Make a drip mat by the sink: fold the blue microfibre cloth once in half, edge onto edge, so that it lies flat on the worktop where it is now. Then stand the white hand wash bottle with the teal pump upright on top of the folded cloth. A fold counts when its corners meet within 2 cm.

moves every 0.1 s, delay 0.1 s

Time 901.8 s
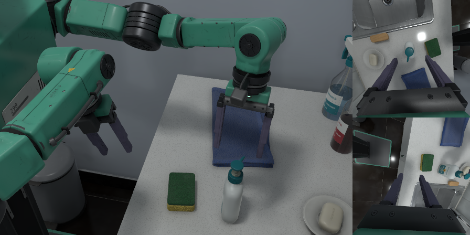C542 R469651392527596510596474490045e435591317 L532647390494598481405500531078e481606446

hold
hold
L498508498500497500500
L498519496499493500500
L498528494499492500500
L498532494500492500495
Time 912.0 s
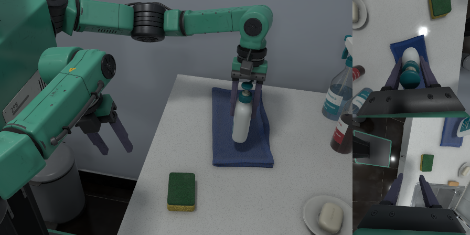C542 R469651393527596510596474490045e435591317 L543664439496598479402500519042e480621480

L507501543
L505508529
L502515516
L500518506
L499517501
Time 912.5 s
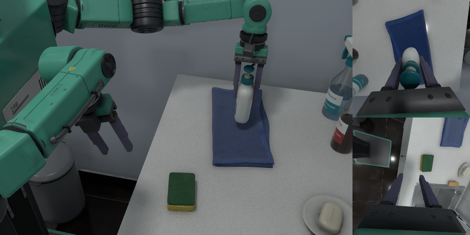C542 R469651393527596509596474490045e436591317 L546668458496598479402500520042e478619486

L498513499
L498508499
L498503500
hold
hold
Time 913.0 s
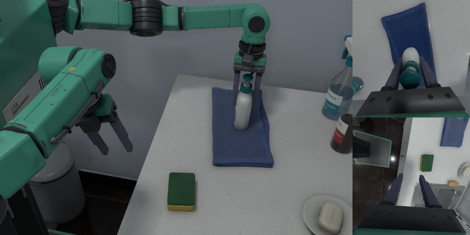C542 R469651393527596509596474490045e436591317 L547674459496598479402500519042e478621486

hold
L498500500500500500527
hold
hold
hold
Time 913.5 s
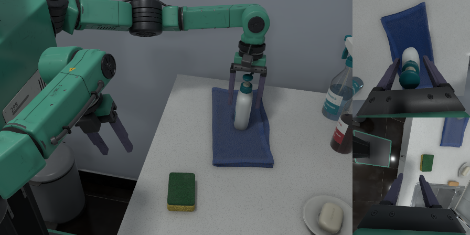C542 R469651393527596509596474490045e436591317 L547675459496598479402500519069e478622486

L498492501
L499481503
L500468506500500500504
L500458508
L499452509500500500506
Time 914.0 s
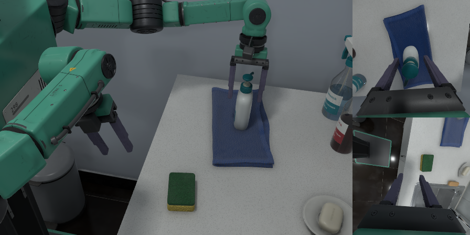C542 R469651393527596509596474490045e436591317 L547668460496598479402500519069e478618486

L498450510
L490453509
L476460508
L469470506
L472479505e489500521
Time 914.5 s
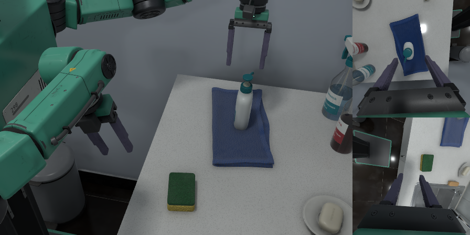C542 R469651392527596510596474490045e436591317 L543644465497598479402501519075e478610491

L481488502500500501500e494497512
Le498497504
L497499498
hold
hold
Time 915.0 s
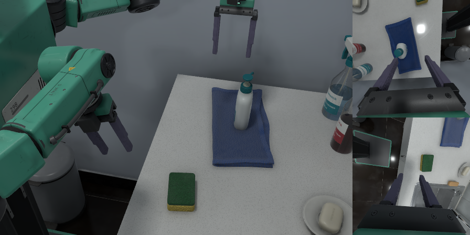C542 R469651393527596509596474490045e436591317 L535638466496598479402500519075e475609497

L498499500
hold
hold
hold
hold
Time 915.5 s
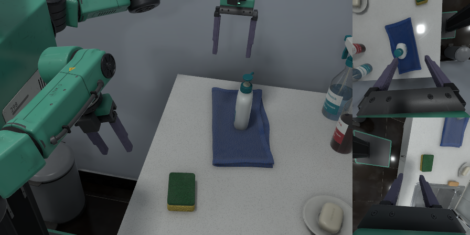C542 R469651393527596509596474490045e436591317 L535638466496598479402500519075e475609497

hold
hold
hold
hold
hold
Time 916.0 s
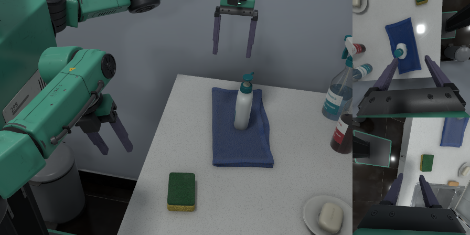C542 R469651393527596509596474490045e436591317 L535638466496598479402500519075e475609497

hold
hold
hold
hold
hold
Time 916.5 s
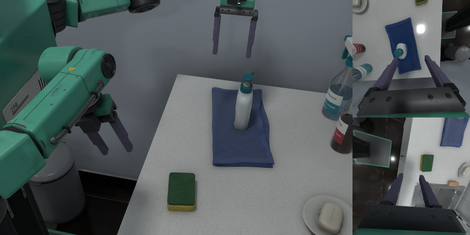C542 R469651393527596509596474490045e436591317 L535638466496598479402500519075e475609497

done
